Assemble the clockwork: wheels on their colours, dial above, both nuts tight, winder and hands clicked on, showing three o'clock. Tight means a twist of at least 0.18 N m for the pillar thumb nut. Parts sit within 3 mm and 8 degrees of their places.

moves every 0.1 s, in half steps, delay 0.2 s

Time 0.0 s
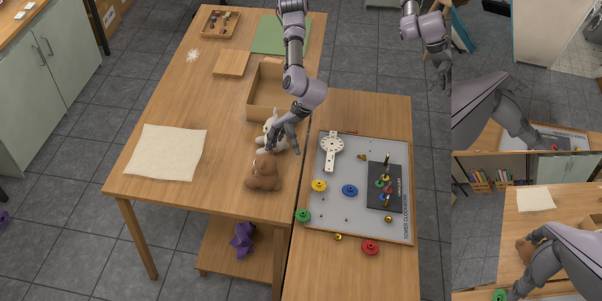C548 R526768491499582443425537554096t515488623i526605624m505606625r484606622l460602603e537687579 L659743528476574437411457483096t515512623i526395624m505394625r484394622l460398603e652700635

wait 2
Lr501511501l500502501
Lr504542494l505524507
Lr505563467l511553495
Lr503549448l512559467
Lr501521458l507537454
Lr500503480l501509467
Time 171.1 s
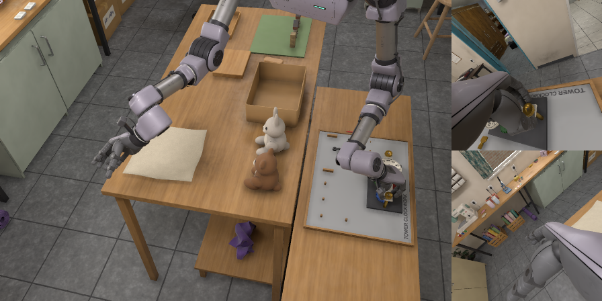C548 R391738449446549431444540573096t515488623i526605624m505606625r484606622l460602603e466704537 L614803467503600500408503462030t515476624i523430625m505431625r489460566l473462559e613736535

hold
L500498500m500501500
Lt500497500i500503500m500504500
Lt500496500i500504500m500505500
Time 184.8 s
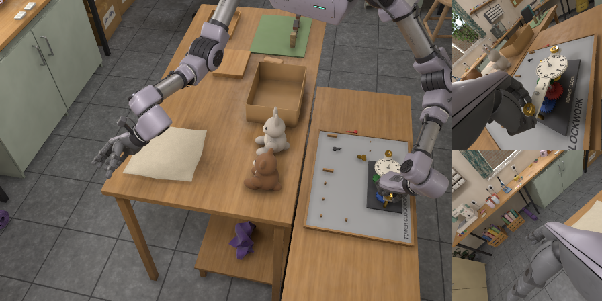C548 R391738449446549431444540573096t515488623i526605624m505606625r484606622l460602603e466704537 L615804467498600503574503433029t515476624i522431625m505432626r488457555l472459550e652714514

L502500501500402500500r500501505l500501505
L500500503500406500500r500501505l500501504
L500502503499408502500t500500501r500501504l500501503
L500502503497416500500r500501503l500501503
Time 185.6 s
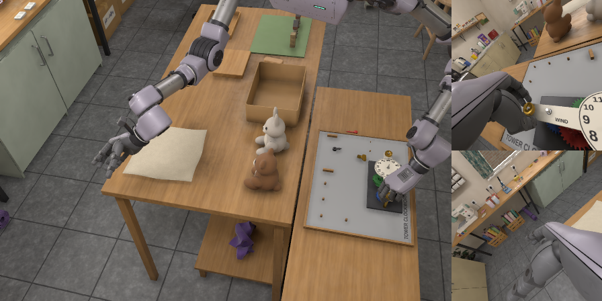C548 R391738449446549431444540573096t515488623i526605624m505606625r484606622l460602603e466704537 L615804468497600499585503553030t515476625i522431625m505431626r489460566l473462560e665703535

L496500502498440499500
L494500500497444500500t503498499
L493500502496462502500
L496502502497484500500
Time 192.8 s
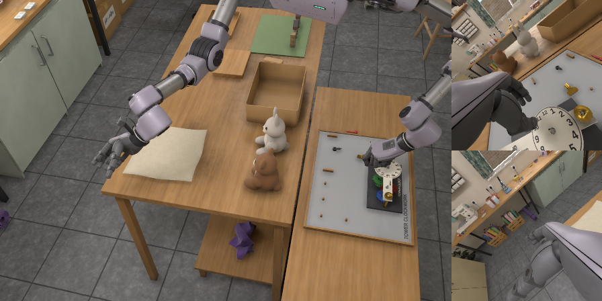C548 R391738449446549431444540573096t515488623i526605624m505606625r484606622l460602603e466704537 L610798500499600501599501487033t515477624i523429626m505429625r489460566l473462559e671692536

L488528569498472499500
L491530550498480499500
L495528530500488500500
L498524514500492500500
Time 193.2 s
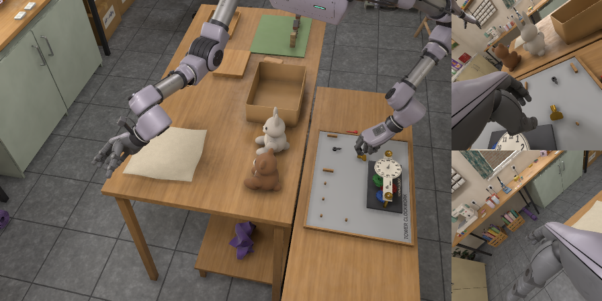C548 R391738449446549431444540573096t515488623i526605624m505606625r484606622l460602603e466704537 L606804520500600500599500516033t515477624i523429626m505429625r489460566l473462559e661697568

L500514503
hold
hold
hold
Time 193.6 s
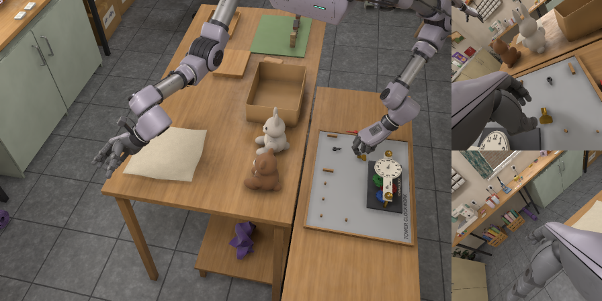C548 R391738449446549431444540573096t515488623i526605624m505606625r484606622l460602603e466704537 L606808523500600500598500521033t515477624i523429626m505429625r489460566l473462559e658699571

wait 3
L492514503
L483528507
L483532507
L493530505
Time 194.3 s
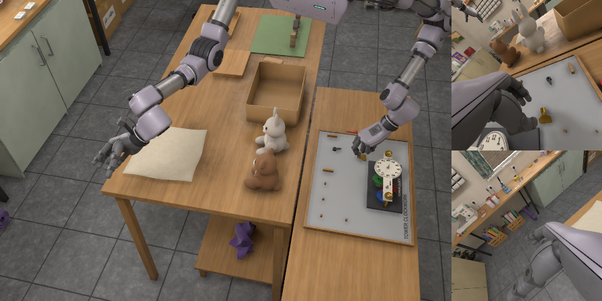C548 R391738449446549431444540573096t515488623i526605624m505606625r484606622l460602603e466704537 L605810524500600500598500521033t515477624i523429626m505429625r489460566l473462559e655702573

L499528502
L499524502
L498518499
L500510500
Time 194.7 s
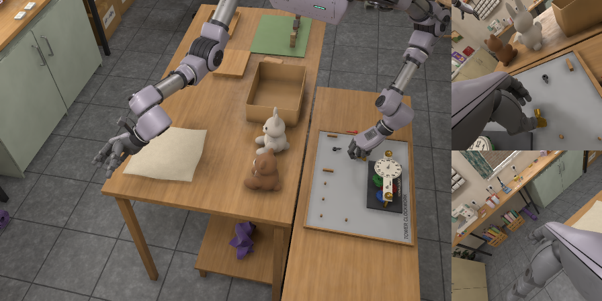C548 R391738449446549431444540573096t515488623i526605624m505606625r484606622l460602603e466704537 L603816525500600500598500521033t515477624i523429626m505429625r489460566l473462559e652706573

hold
L500502500
hold
L500500500
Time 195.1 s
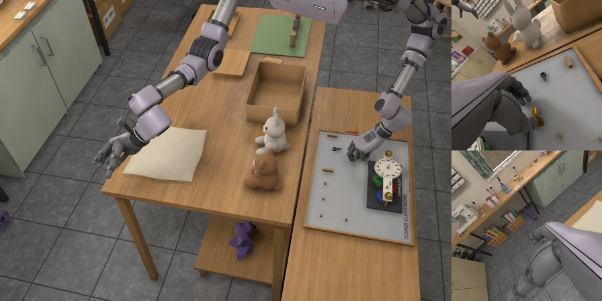C548 R391738449446549431444540573096t515488623i526605624m505606625r484606622l460602603e466704537 L603818525500600500598500521033t515477624i523429626m505429625r489460566l473462559e650707573

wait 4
L500502500
hold
L500502500
L499502502
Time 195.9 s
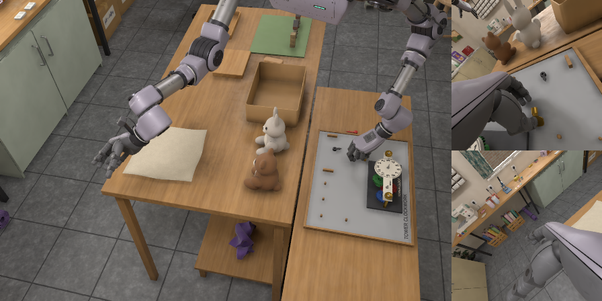C548 R391738449446549431444540573096t515488623i526605624m505606625r484606622l460602603e466704537 L603819525500600500598500521033t515477624i523429626m505429625r489460566l473462559e650708573

L496502502
L493502502
L492502503t500499500
L489502506
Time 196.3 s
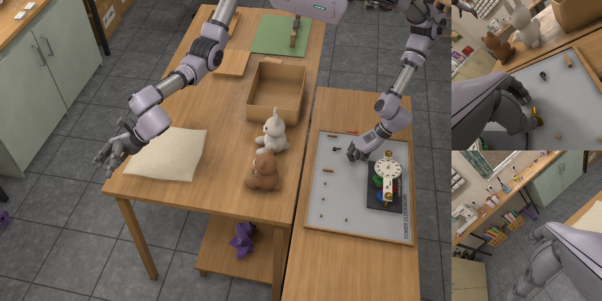C548 R391738449446549431444540573096t515488623i526605624m505606625r484606622l460602603e466704537 L603819525500600500598500521033t515478624i523429626m505429625r489460566l473462559e650708573

L485502508t501497500
L484502510t502496500
L484502510t502495500
L485502508t503494500
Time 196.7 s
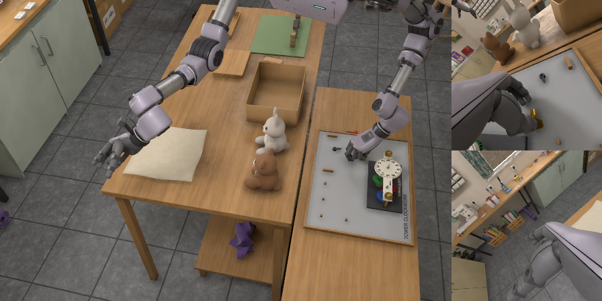C548 R391738449446549431444540573096t515488623i526605624m505606625r484606622l460602603e466704537 L600819526500600500598500521036t514480625i523429626m505429625r489460566l473462559e647709575

L485502508t503494499
L484502510t503494499
L484502510
L485500508
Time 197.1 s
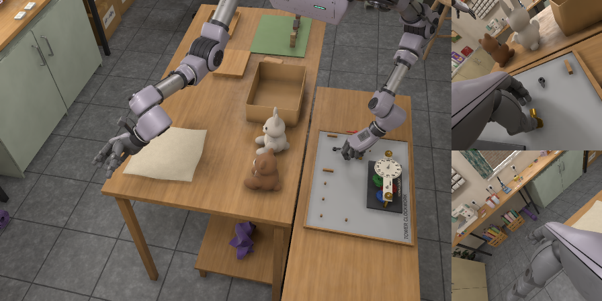C548 R391738449446549431444540573096t515488623i526605624m505606625r484606622l460602603e466704537 L598819527500600500598500521034t514478625i523429626m505429625r489460566l473462559e645709577

L488500508
L492502506
L493502505
Lt501498500
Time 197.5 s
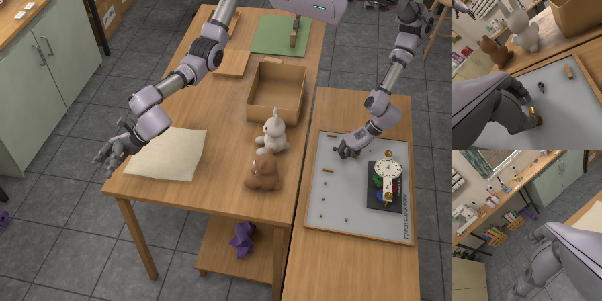C548 R391738449446549431444540573096t515488623i526605624m505606625r484606622l460602603e466704537 L595819529500600500598500521031t516475624i523429626m505429625r489460566l473462559e642710580

Lt501499500
hold
hold
L499490502
L499478502t500499500
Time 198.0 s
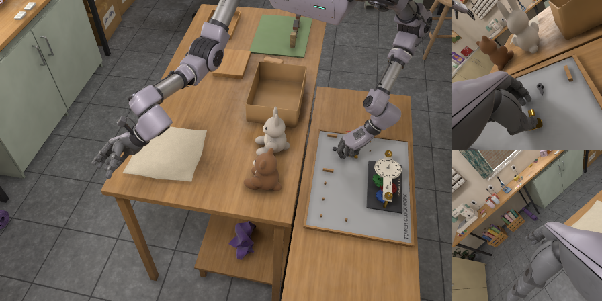C548 R391738449446549431444540573096t515488623i526605624m505606625r484606622l460602603e466704537 L594819529500600500598500521031t515475624i523429626m505429625r489460566l473462559e641710580

L501468498t499501500
L504462495t499502500
L508464497
L510466495
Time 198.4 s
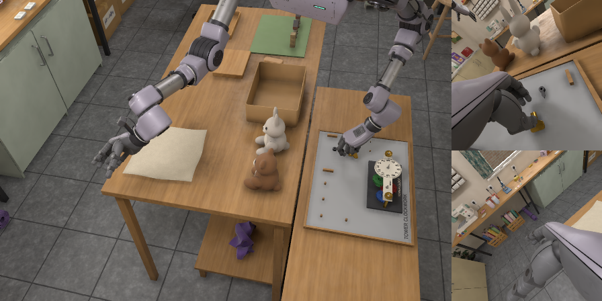C548 R391738449446549431444540573096t515488623i526605624m505606625r484606622l460602603e466704537 L594815529500600500598500521030t516475624i523429626m505429625r489460566l473462559e643708582

L509474492
L508484494
hold
hold
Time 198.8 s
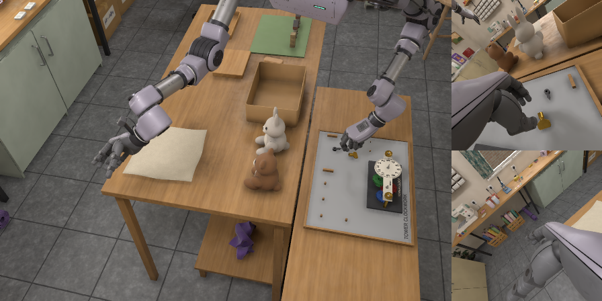C548 R391738449446549431444540573096t515488623i526605624m505606625r484606622l460602603e466704537 L596807528500600500598500521032t515477624i523429626m505429625r489460566l473462559e649702581

hold
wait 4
Lt500501500i500499500m500501500
Lt500508502i501490502m500509496
Lt500521502i502478502m500524477
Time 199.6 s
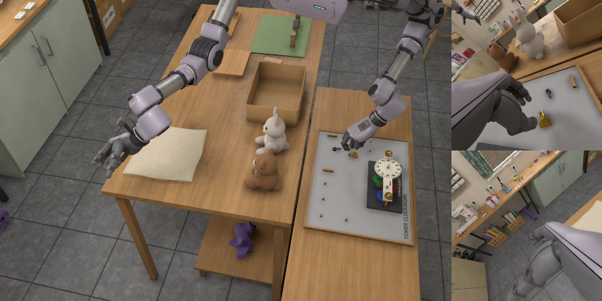C548 R391738449446549431444540573096t515488623i526605624m505606625r484606622l460602603e466704537 L596807528500600500598500521032t515477624i523429626m505429625r489460566l473462559e649702581

Lt500529499i503471499m500524462
Lt500526497i502477497m500514462
Lm500502476
Lm500501490
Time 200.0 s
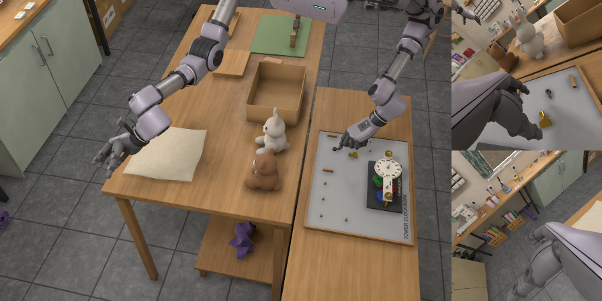C548 R391738449446549431444540573096t515488623i526605624m505606625r484606622l460602603e466704537 L596807528500600500598500521063t515505625i525399626m505456587r489460566l473462559e649702581

Lm500501494
hold
L500498497503494503500t500497501i499504501
L500494494508482512500t500494501i499507500
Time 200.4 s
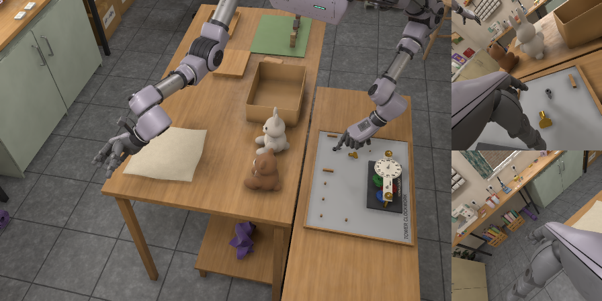C548 R391738449446549431444540573096t515488623i526605624m505606625r484606622l460602603e466704537 L596807528500600500598500521070t515512623i526396625m505456576r489460566l473462559e649702581

L498492490514468520500t500491501i499509500
L499494486519458524500t500490500i499508499
L496496486523454525500t500490499i499508497
L496496486527452524500t500490493i499509492
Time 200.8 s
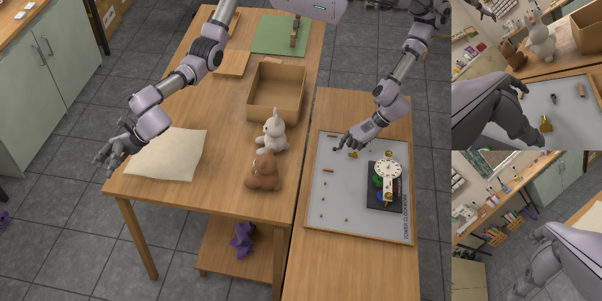C548 R391738449446549431444540573096t515488623i526605624m505606625r484606622l460602603e466704537 L595806526486599508590509542055t515502624i525407626m505456574r489460566l473462559e654700576

L495496485530450521500t500489489i499509488
L493498483530448518500t500490485i499509487
L493500486528450508500t500490490i499509492
L492498488525452498500t500490495i499509496
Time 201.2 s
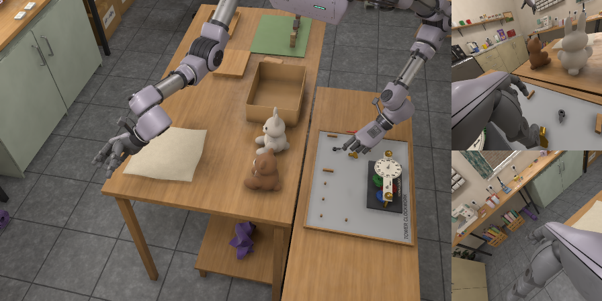C548 R391738449446549431444540573096t515488623i526605624m505606625r484606622l460602603e466704537 L594805523465592519566510574034t515487613i524421613m505456574r489460566l473462559e657700572

L488496490519454493500t500490499i499510499
L488498490513462491500t500494500i499505500
L491498489511470491500i500504500
L492498491508478494500
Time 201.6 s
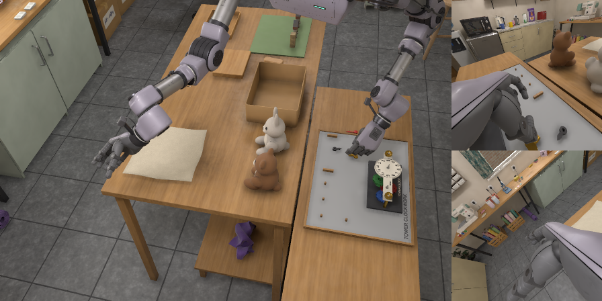C548 R391738449446549431444540573096t515488623i526605624m505606625r484606622l460602603e466704537 L592804521461590521542497591018t515477608i523431609m505456574r489460566l473462559e650702581

L495500496504486495500t500499500i500501500
hold
Lt501498498i500505498m500500499l500500499
Lt500501500i500500501m500500499l500500501
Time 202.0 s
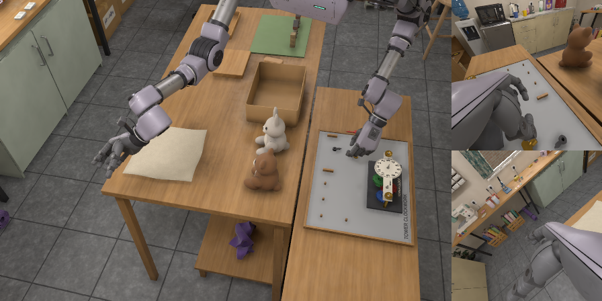C548 R391738449446549431444540573096t515488623i526605624m505606625r484606622l460602603e466704537 L591804520461590521528490596015t515475609i523434609m505456574r489460566l473462559e641704587

Lt500499500i500499500m500500501l500500501
Li500497501m500500501 B501500503
Lt500499500i500499500 B503499512
B506499526
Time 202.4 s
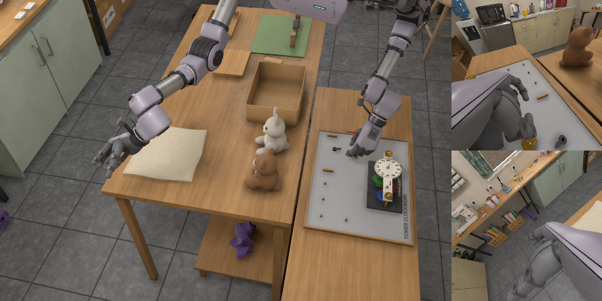C548 R391738449446549431444540573096t515488623i526605624m505606625r484606622l460602603e466704537 L591804520462590520528490596014t516474608i523434609m505457574r489460566l473463560e641704588

B510498540
B513498552
B515497562
B516497569
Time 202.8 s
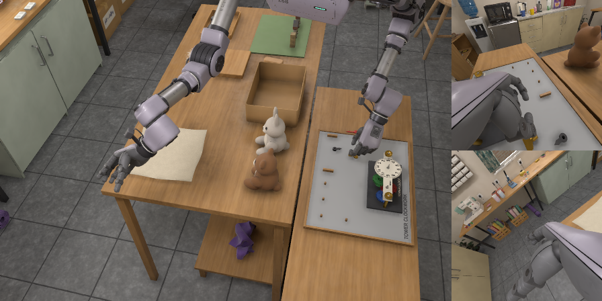C548 R404738428454549426436540566096t515488623i526605624m505606625r484606622l460602603e468704524 L594804521460590516517490598013t516473608i523434610m505456575r489460566l473462560e636704595

B518497573
B518497575
L500500497 B517497570
B516497565
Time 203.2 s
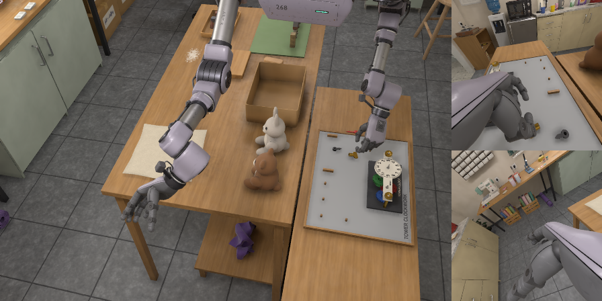C548 R434738394471549418424540551096t515488623i526605624m505606625r484606622l460602603e476704501 L599804525457590507496490599013t516473608i523433610m505456575r489460566l473462560e625704606

B514498557
B511498547
B507499532
B504499518
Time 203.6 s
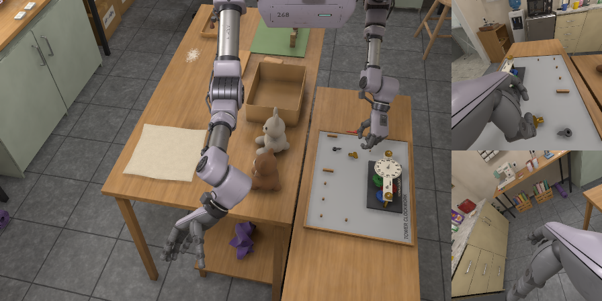C548 R463738371486549414416540537096t515488623i526605624m505606625r484606622l460602603e486704484 L603804529457590499479491597013t516473608i523433610m505456575r489460566l473462560e614704613

L500500500
hold
hold
hold
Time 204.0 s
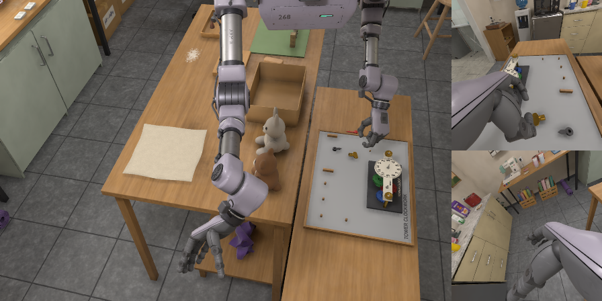C548 R468738368488549414415540534096t515488623i526605624m505606625r484606622l460602603e488704481 L604804530457590498476490596013t516473608i523434610m505456575r489460566l473462560e612704614

hold
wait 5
L489520498
L476542497
L470558498
